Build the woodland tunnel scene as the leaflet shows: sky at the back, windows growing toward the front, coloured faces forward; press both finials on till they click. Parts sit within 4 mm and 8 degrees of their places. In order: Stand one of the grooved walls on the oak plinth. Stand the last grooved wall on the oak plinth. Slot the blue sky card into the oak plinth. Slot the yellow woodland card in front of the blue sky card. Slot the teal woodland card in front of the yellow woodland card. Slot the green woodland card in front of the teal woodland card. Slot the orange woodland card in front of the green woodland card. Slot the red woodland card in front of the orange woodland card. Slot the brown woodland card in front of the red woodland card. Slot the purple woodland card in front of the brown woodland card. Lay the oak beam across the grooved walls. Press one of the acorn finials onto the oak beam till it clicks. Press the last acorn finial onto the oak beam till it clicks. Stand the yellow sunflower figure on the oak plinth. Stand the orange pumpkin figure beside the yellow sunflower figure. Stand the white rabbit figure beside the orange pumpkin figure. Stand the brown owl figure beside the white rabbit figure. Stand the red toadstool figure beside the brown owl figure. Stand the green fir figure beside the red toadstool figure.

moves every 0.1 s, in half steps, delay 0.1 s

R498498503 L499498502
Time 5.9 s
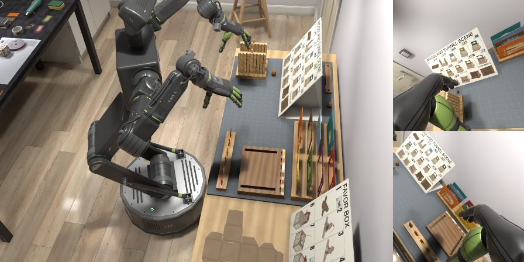C547 R506746510500600499599500516096t515488623i521606624m504606625r487607622l472604602e434738464 L523753600501600500401501484096t515512623i521394624m504394625r487393622l472396602e485718671

hold
Li501500500r500511501l500502501
R499496502 Li502500500m501500500r500542494l502524507
Li502500500m502500500r502563467l506554496
Lr503549448l507560468
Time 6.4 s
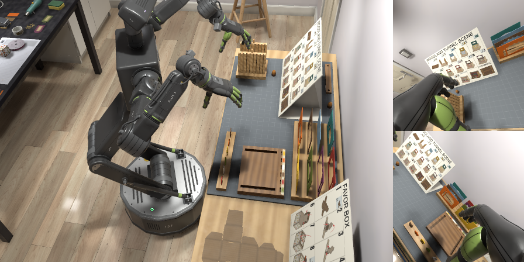C547 R506746510500600499599500516096t515488623i521606624m504606625r487607622l472604602e434738464 L523753599501600500401501484096t515512623i523395624m505394625r489451601l476440605e485718671

Ll505537455
Ll501510466
hold
Lr500500498l500498495
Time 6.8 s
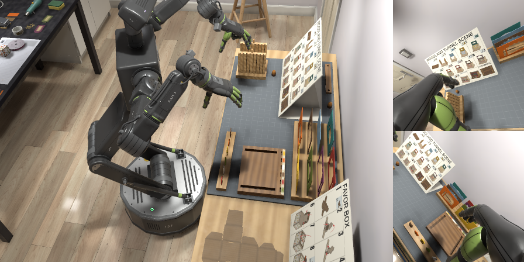C547 R506746510500600499599500516096t515488623i521606624m504606625r487607622l472604602e434738464 L523753599501600500401501484096t515512623i523394624m506394625r490460570l478462562e485718671

R499492502 L498494503r500499496l501499497
R498480503e500484500 L498480503e501482498
R498464503e500466500 L498464503r500500498l500500499e501464498
R499448504e500454500 L499450502r500500499e500452497
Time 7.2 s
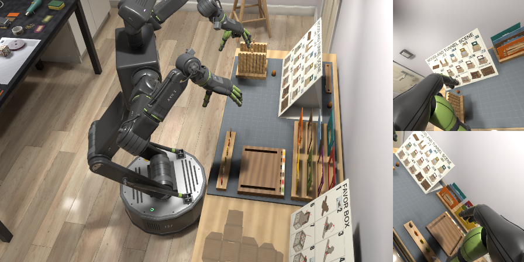C547 R506742510500600499599500516096t515488623i521606624m504606625r487607622l472604602e434734464 L523748600501600500401501484096t515512623i523394624m506394625r490460567l479461560e485714671

R500446503e502452501 L499448502e498454496
R499448502e502456501 L499450502e498456496
R498458503e500462500 L496458502e501460498
R498458503e500462500 L496458502e501460498
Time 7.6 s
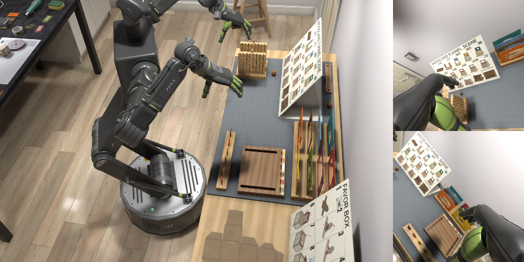C547 R506730510500600499599500516096t515488623i521606624m504606625r487607622l472604602e434724465 L523737600500600501401501484096t515512623i523394624m506394625r490460566l479461560e484705671

R498458503e501464498 L496458502e501460498
R498466503e500470497 L498466503e503462500
R498480503e500482497 L499482502e503474500
hold
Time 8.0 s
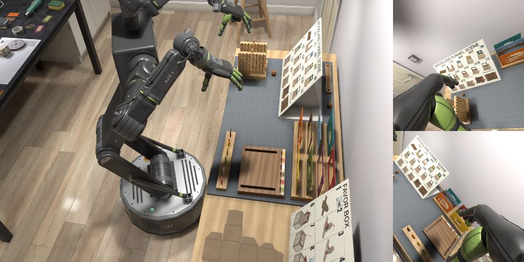C547 R506725510500600499599500516096t515488623i521606624m504606625r487607622l472604602e434717464 L523732600501600500401501484096t515512623i523394624m506394625r490460566l479461560e485697671

L496500502
hold
hold
L498476503t500498501i500503501m500502500
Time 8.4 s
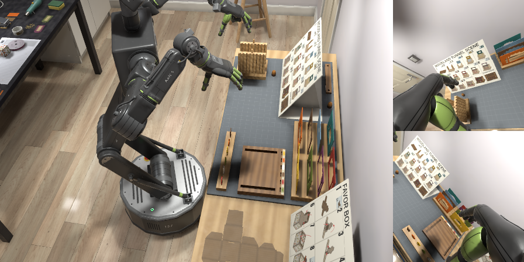C547 R506725510500600499599500516096t515488623i521606624m504606625r487607622l472604602e434717464 L523732600500600501401501484096t515512623i523395624m506394625r490460566l479461560e485697671

L498456503t500496501i500505501e485472494
L498448503t500489503i500508502m500505501r500500498l500500498e476458492
L496454502t500499500i501500500m500502500r499500500l501500500e480466490
R496498502 L497472500
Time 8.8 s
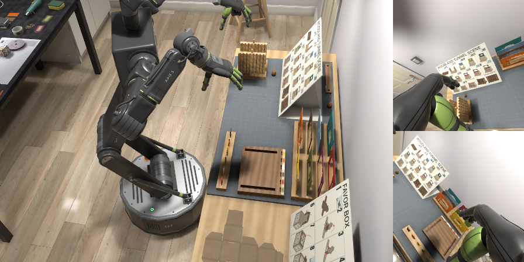C547 R506725510500600499599500516096t515488623i521606624m504606625r487607622l472604602e434717464 L523723600500600501401501484091t515505625i523401626m506398626r490460565l479461559e481691670

L497490500r500500501l500500501
L498496503i500499500
hold
hold
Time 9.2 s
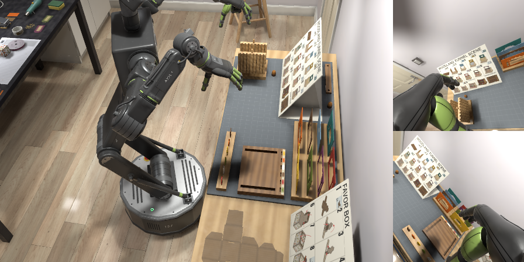C547 R506725510500600499599500516096t515488623i521606624m504606625r487607622l472604602e434718464 L523722600500600501401500484096t515509624i524397625m506397625r490460566l478461560e480690669

hold
L496496502
L495496504
L495496504
hold
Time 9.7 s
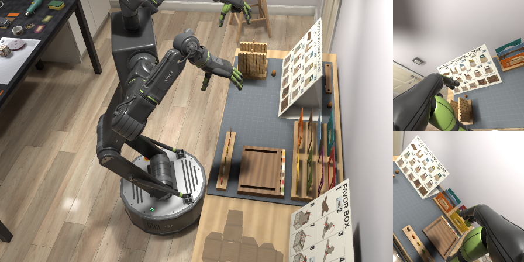C547 R506725510500600499599500516096t515488623i521606624m504606625r487607622l472604602e434718464 L523722600500600501401501484096t515509624i524397625m506397625r490460566l478461560e480690670

hold
hold
B500497498
B500490495
B500481491
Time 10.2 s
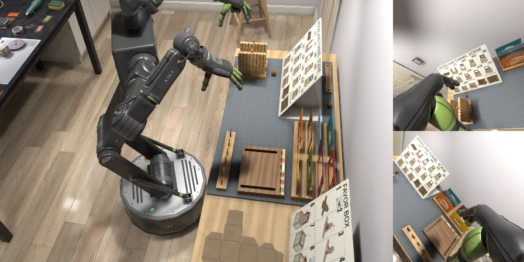C547 R506725509500600499599500515096t515488623i521606624m504606625r487607622l472604602e434718463 L523721599500600500401500485096t515509624i524397625m506397625r490460566l478461560e481690667

B499472486
B499464482
B499457479
B499453477
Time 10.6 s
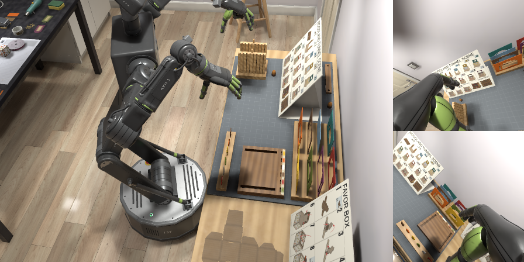C547 R504725493500600499599500511096t515488623i521606624m504606625r487607622l472604602e429718448 L525722582500600500401500489096t515509624i524397625m506397625r490460566l478461560e486690650

B498449474
B498446473
B498445472
B498444472
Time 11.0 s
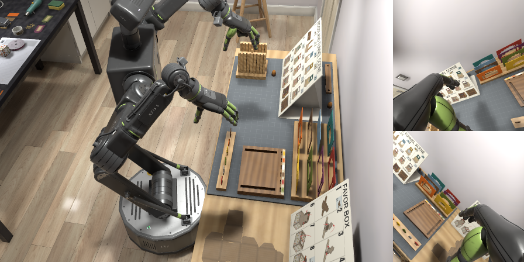C547 R498725463500600499600500503096t515488623i521606624m504606625r487607622l472604602e420718424 L526722551500600501400500497096t515509624i524397625m506397625r490460566l478461560e493690621

B498445472
B498448474
B498453476
B499458479
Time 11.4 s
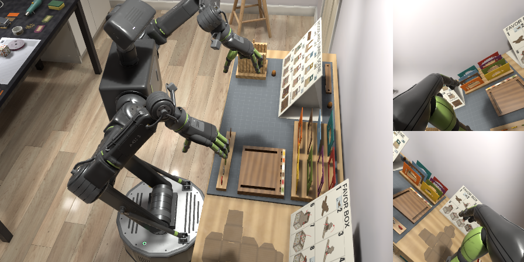C547 R489725434500600499600500495096t515488623i521606624m504606625r487607622l472604602e408717403 L524722518501600501400500505096t515509624i524397625m506397625r490460566l478461560e497690593

B499464482
B499471486
B500480490
B500488494
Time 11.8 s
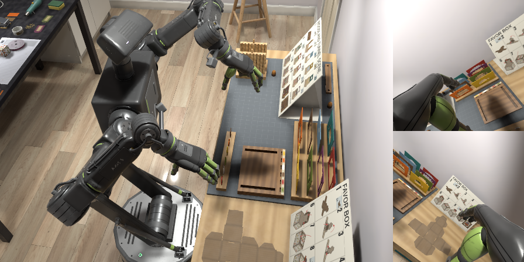C547 R483725416500600499600500490096t515488623i521606624m504606625r487607622l472604602e402717391 L522721499501600501400501510096t515509624i524397625m506397625r490460566l478461560e499690578

hold
hold
hold
hold
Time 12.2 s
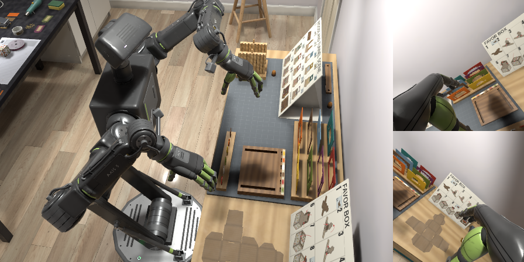C547 R482725415500600499599500490096t515488623i521606624m504606625r487607622l472604602e401717390 L522721498501600500401500510096t515509624i524397625m506397625r490460566l478461560e499690576

hold
hold
hold
hold
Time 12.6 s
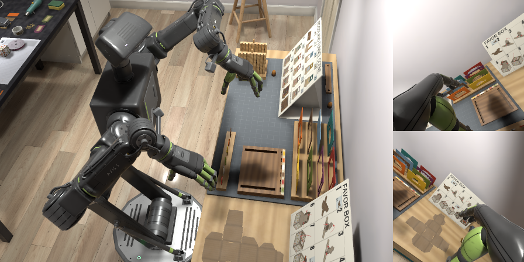C547 R482725414500600499599500489096t515488623i521606624m504606625r487607622l472604602e401718389 L522722497501600501401500510096t515509624i524397625m506397625r490460566l478461560e499690575

hold
R501498506 L500490520500496500500
R504502505 L504488538500490500500t500492501i500504500m500506500
R508502506 L510508570500480500500t500485501i500510500m500512500
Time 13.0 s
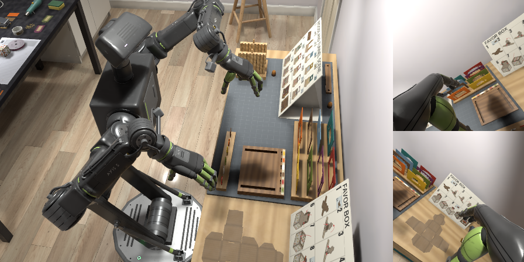C547 R483725415500600499599500490096t515488623i521606624m504606625r487607622l472604602e401717389 L522720501501600501400500507093t515507624i524399626m506399625r490460566l479461560e499690578

R508502509 L516534602500472500500i500510499m500512500e491504576
R512504511 L521548620500466500500t500490500i500510500m500512500e482504591
R512504511 L519550622500466500500t500489500i500512500m500512500e483512587
R512506511 L519552619502466501500t500488500i500512500m500512500e488526583
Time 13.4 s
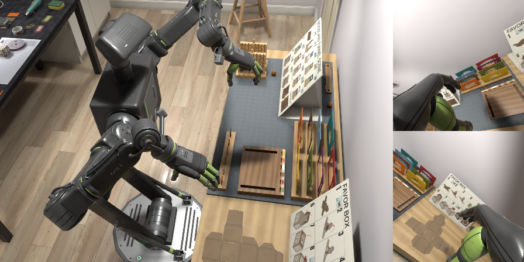C547 R485727416500600499599500490096t515488623i521606624m504606625r487607622l472604602e403716389 L527729524501600500401501484061t515491625i524414626m506415625r490460566l479461560e496692596

R513506510 L521552620502466501500t500490500i500511500m500510500e486534582
R514508508 L521552620502466501500t500498500i500505500m500505500e482540581
R516508509 L519550622500466500500t500498500i500504500m500503500e477542578
R516506512 L519550622500466500500t500495499i500504499m500503499r500500499l500500499e472542574
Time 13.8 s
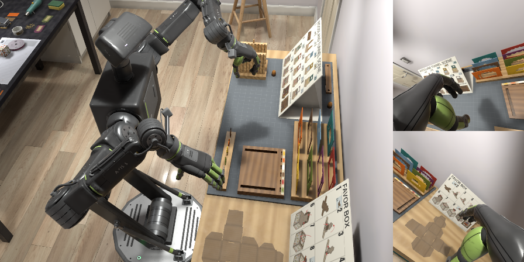C547 R488729417500600499599500490096t515488623i521606624m504606625r487607622l472604602e404715389 L531739546500600500407500463043t515483625i524424626m506425625r490460566l479461560e492700614

R516506512 L521550620500466500500t500498500i500502500m501501500r500500499l501500500e470544570
R514508511 L519552622502466501500r499500500e467546565
R516508512 L521550620503466500500r500500501e464544558
R516508512 L521552620501464498500e461546556
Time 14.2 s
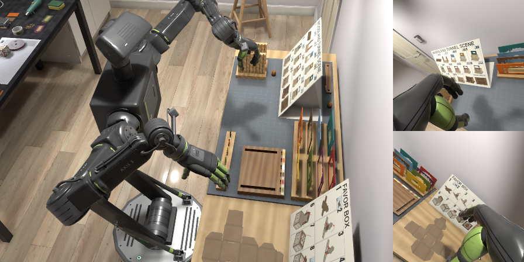C547 R492731419500600499599500490096t515488623i521606624m504606625r487607622l472604602e406711390 L535750571500600500419500441039t515481625i524426625m507426625r490460566l479461560e484710629

R514508511 L521550620501464498500e460544550
R516508509 L519550622500466500500
R516508509 L519550622500466500500
R514506508 L519550619501466498500
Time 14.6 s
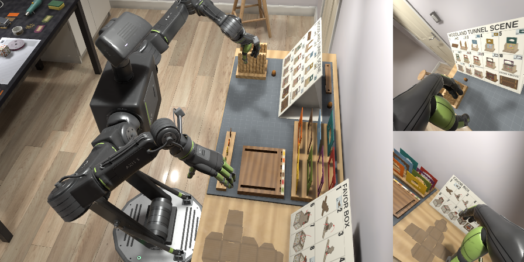C547 R497733422499600499599500490096t515488623i521606624m504606625r487607622l472604602e408708391 L541763600500600499440500420040t515481625i524426626m507426625r490460566l479461560e475720638

R511506508 L520552617503466500500
R511506508 L520550617503466500500e477522518
R512506507 L519548616501466498500e480514513
R511506506 L518546613501468498500e488520509
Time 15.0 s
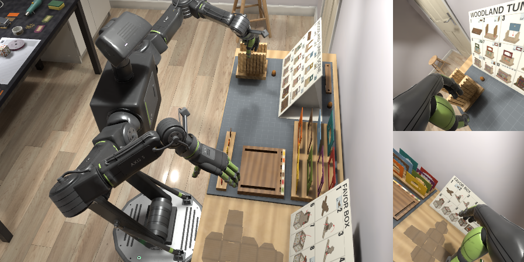C547 R499734423500600499599500490096t515488623i521606624m504606625r487607622l472604602e410705392 L545773622500600500459500409040t515481625i524426626m507426625r490460566l479461560e470725643

R508504506 L518544606501470498500
R505502504 L514534582501476498500
R504502501 L510522557501484498500
L504508528501492498500
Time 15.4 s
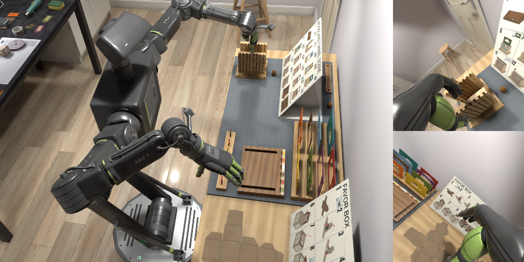C547 R502736425500600499599500490096t515488623i521606624m504606625r487607622l472604602e411703392 L548782643500600500478500402040t515481625i524426626m507426625r490460566l479461560e470729643

R498500499 L501500506
hold
hold
L498496499
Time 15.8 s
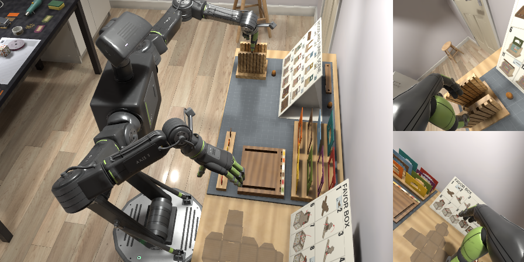C547 R502736425500600499599500490096t515488623i521606624m504606625r487607622l472604602e411703392 L549783645500600500481500402040t515481625i524426626m507426625r490460566l479461560e470729643

hold
R497496500
R496496499
hold
R496498499
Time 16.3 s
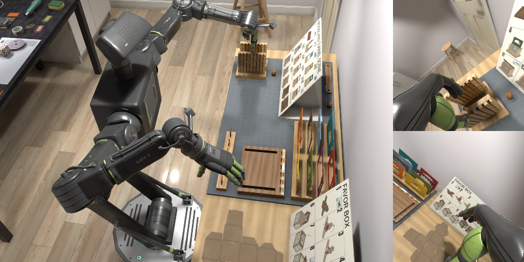C547 R502736425500600499599500490096t515488623i521606624m504606625r487607622l472604602e411703392 L549783645500600500480500402040t515481625i524426626m507426625r490460566l479461560e470729643

hold
hold
L494518495
L489536492t500494500i500506500m500505500
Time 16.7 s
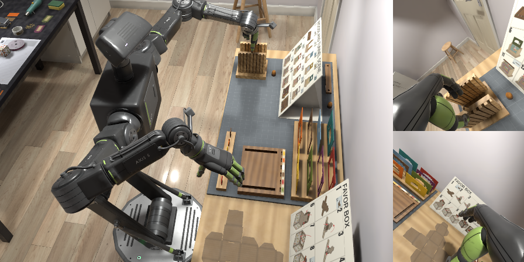C547 R502736425500600499599500490096t515488623i521606624m504606625r487607622l472604602e411703392 L548786644500600500480500402039t515481625i524426626m507426625r490460566l479461560e470729643

L489542492502498501500
L492536497t500498500i500501500m500501500
L497534498t500493498i500503499m499503499r500500499l500500499
L497532500t500499500i500501500m500502500l499500500
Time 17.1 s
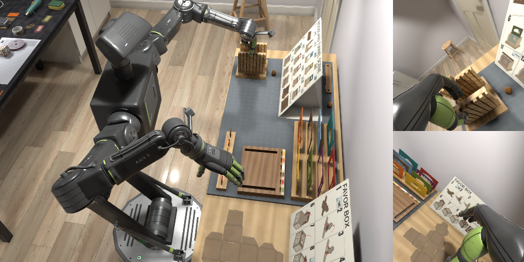C547 R502736425500600499599500490096t515488623i521606624m504606625r487607622l472604602e411703392 L548793644500600501481501402030t515475624i524431625m506430625r490460566l479461560e471732643

L497518500m500502500l499500500
Ll500500501
L498498499l501500500
Lt500494500i500506500m500505500
hold
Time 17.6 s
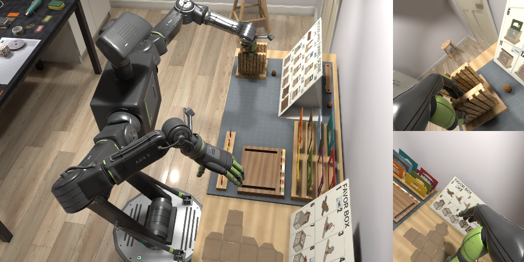C547 R502736425500600499599500490096t515488623i521606624m504606625r487607622l472604602e411703392 L548796644500600501481501402025t515474625i524433626m506433625r490460566l479461560e471732643

Lt500494500i500506500m500505500
Lt500494500i500506500m500505500
Lt500497500i500506500m500505500
Lt500499499i500501499m500502500
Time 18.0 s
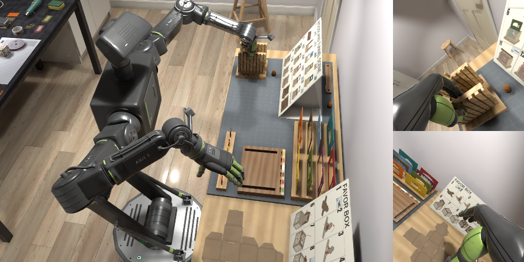C547 R502736425500600499599500490096t515488623i521606624m504606625r487607622l472604602e411703392 L548796644500600501481501402015t515469625i524439626m507438626r490460566l479461560e471732643

Lt500493498i499503499m500501499
Lt501487496i499505498m500502498r500500498l500500498
Lt501485496i499507498m499504498r500500497
Lm499505498r500500497l501500497
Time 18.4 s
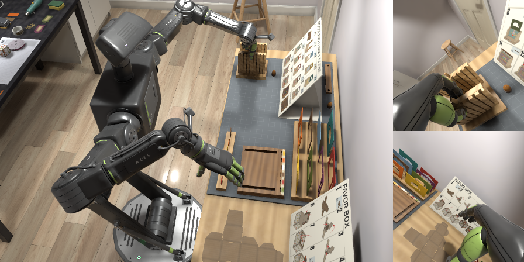C547 R502736425500600499599500490096t515488623i521606624m504606625r487607622l472604602e411703392 L548796644500600501481501402014t515468625i524439626m507439625r490460564l479461558e471732643

Lr500500497
Lr500500497l501499497
Lr500500497
hold
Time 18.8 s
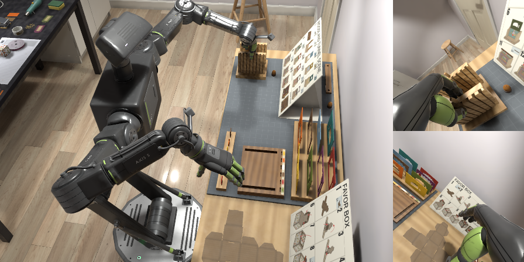C547 R502736425500600499599500490096t515488623i521606624m504606625r487607622l472604602e411703392 L548796644500600501481501402013t515467625i524439626m506439625r490460560l479460554e471732643

Lr500499497l500500498
L497496498
L498496496
Lr499499498l500499498
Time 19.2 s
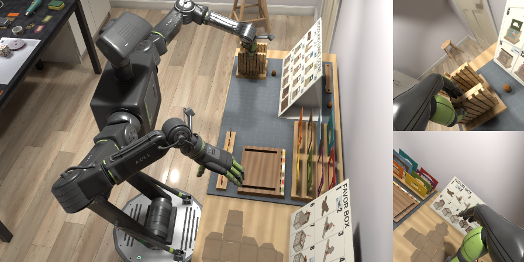C547 R502736425500600499599500490096t515488623i521606624m504606625r487607622l472604602e411703392 L547796643500600501481501402013t515467625i524439626m506439625r491459558l479460553e471732643

hold
hold
L498472496i498508497r500498499l500499499
L498446489500506500500
L497436458498522499500e485484506
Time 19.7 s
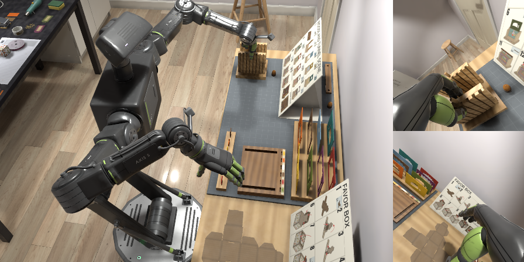C547 R502736425500600499599500490096t515488623i521606624m504606625r487607622l472604602e411703392 L548791642500600501480501402013t515468625i524440626m506439625r490457555l478458551e470731643

L494442421498540499500e485484506
L493462392500554500500e493488502
L492486380500562500500e501492498
L490498376499566502500
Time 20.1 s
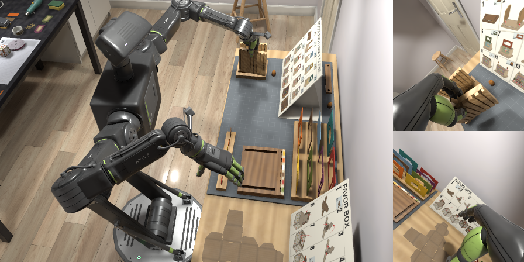C547 R502736425500600499599500490096t515488623i521606624m504606625r487607622l472604602e411703392 L547783625500600501451501413013t515468625i524440625m506439625r490457555l478458550e469729644

L491496374497566500500
L491496374497566500500
L491496374498566499500
L490496376498566499500e531484478
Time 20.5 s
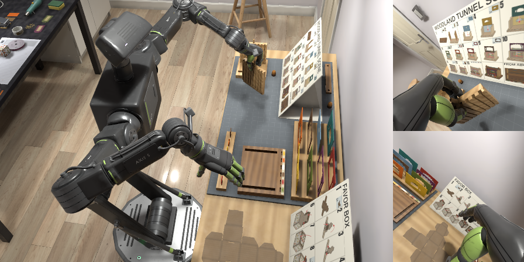C547 R502736425500600499599500490096t515488623i521606624m504606625r487607622l472604602e411703392 L545784599500600501416500446013t515468625i524440625m506439625r490457555l478458550e473728641

L490496373497566500500
L491496374497566500500
L491496374497566500500
L493496375498564499500
